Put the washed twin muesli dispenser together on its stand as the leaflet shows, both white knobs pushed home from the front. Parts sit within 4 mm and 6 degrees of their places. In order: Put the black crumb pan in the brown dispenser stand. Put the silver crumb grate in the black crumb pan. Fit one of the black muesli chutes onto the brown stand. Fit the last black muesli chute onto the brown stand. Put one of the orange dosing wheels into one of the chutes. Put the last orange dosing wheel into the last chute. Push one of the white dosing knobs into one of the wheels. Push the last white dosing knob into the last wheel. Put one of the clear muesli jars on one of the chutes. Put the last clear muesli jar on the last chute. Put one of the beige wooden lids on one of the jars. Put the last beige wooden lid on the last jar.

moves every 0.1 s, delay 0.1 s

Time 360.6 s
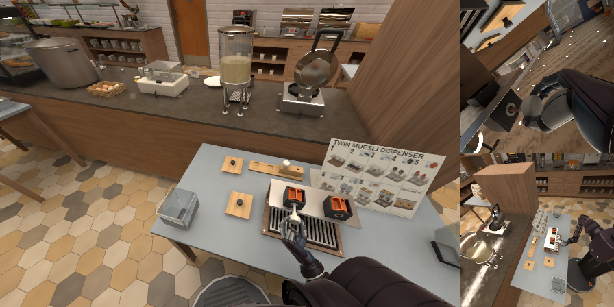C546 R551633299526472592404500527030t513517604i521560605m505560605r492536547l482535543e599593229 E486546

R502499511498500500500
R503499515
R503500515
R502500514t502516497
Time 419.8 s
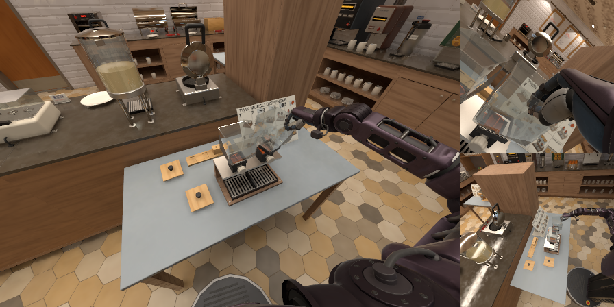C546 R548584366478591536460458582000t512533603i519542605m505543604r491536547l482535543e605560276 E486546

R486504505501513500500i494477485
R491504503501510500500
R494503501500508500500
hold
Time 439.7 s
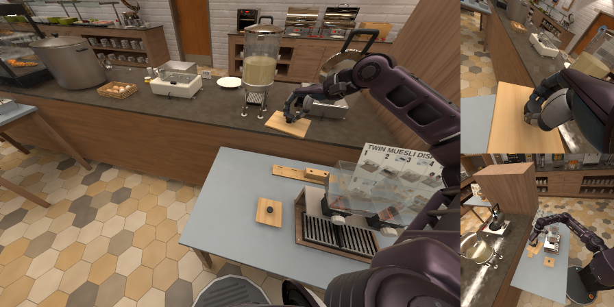C546 R545566355471596497451487586020t512522604i520553605m504554605r492536547l482535543e607550279 E486546

B460452448
B457449445
B457448445
B458450447
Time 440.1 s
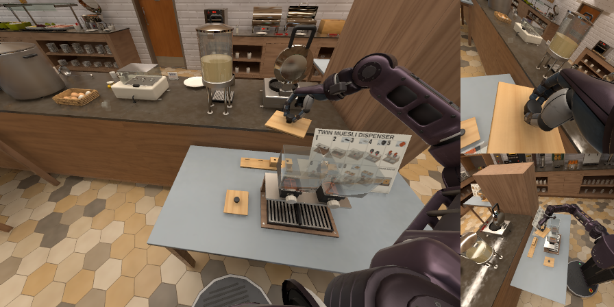C546 R545566355470595497451487586020t512522604i520553605m504554605r492536547l482535543e606550279 E486546

B461454451
B467461458
B475469467
R495499501 B483478476
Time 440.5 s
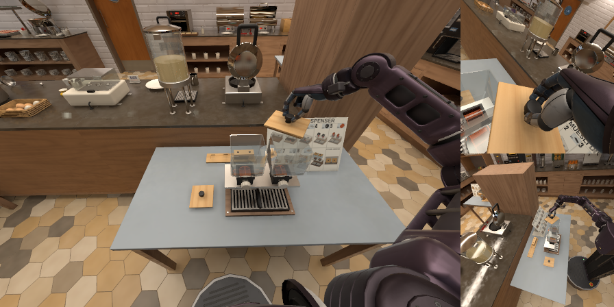C546 R544565355470595498451487586020t512522604i520553605m504554605r492536547l482535543e602551282 E486546

B491489488
hold
hold
hold
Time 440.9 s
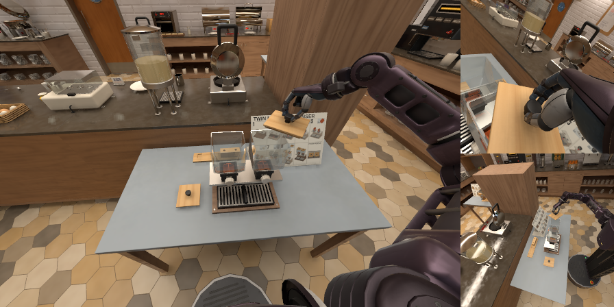C546 R544565355470595497451487586020t512522604i520553605m504554605r492536547l482535543e600550284 E486546

hold
hold
hold
Rt500522493i498489496m501490496r500501499
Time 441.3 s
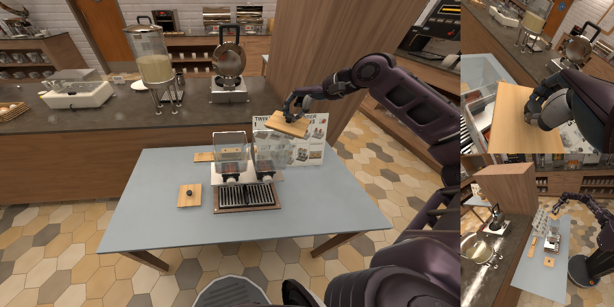C546 R544566355470595497451487586020t512522604i520553605m504554605r492536547l482535543e601551283 E486546

hold
hold
hold
R499499499500496500500
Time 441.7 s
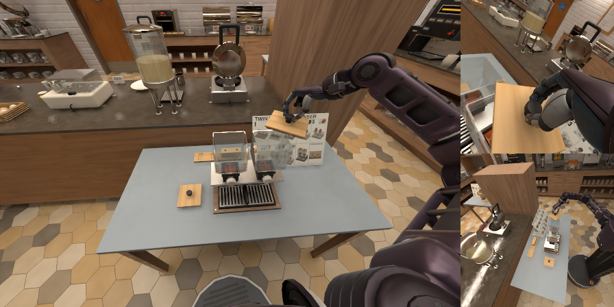C546 R544565355470595497451487586020t510521604i519553605m506554606r492536547l482535543e601550283 E486546

R497500499500492500500t504522493
R496501499500488499500
R495501500499485499500
R494502499499482499500
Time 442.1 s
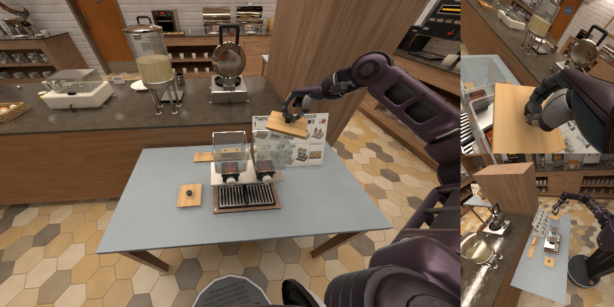C546 R544566355471596494441488580020t510521604i519553605m506554606r492536547l482535543e600551286 E486546

R492503499499480500500
R491505499499480499500t505522493
R490505499499480499500
R488507498499481499500e487499515
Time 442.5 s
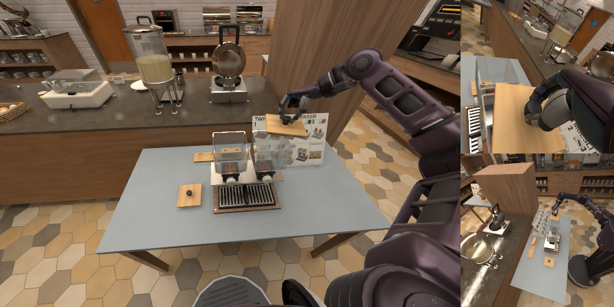C546 R541568355475596485422489562020t511521604i519553605m506554606r492536547l482535543e595551292 E486546

R486508497500483499500e489497513
R485509497500486499500e490495511
R485509497500488499500e491497510
R488511497e494499507
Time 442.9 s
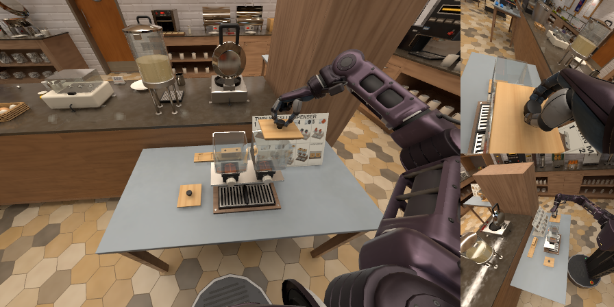C546 R536571354480596480411490544020t512521604i519553605m506554605r492536547l482535543e591550297 E486546

R492512497500497500500e499502502
R496508498500499500500e500502500
hold
hold
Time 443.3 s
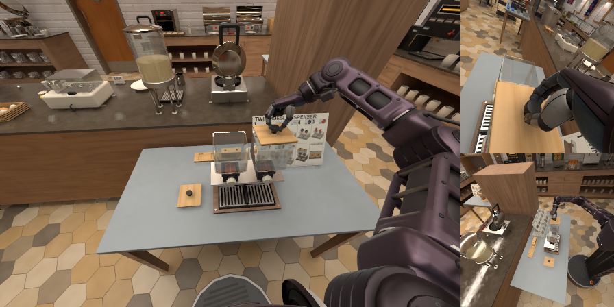C546 R534575353481596478409491539020t512521604i519553605m506554605r492536547l482535543e591551297 E486546

hold
hold
R499499498502502500500
R499499497504503500500
R499500497506504500500
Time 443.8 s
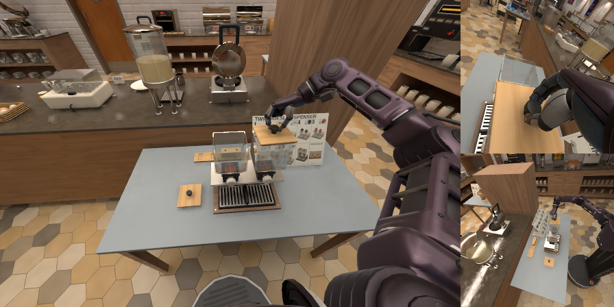C546 R534575353481596480409490541020t512521604i519553605m506554605r492536547l482535543e592551296 E486546

R499500497506504501500t504523492i499490497
R499502498
R499505498
R499507499
